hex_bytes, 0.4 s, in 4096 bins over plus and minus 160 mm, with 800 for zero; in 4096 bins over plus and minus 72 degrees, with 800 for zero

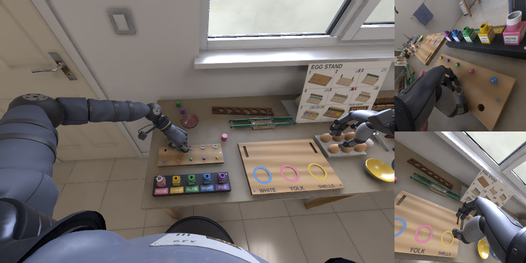R 436 364 251, 0 100 0, 16 0 99, 29, tips 15 25 124, 23 69 125, 6 69 125, -10 40 66, -22 39 59. L -91 607 353, 0 100 0, -89 0 45, 16, tips 17 -25 107, 17 -68 107, 6 -43 74, -10 -40 66, -21 -39 59. Base. Head 9 53. Camera 1397, 0 79 61, 100 0 0

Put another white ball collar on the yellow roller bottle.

800800800800800800B26800800800800800800800800800800800800800800800800800800800800800EC47FE7EC8037FC82D800800800800800800800800800800800800800800800
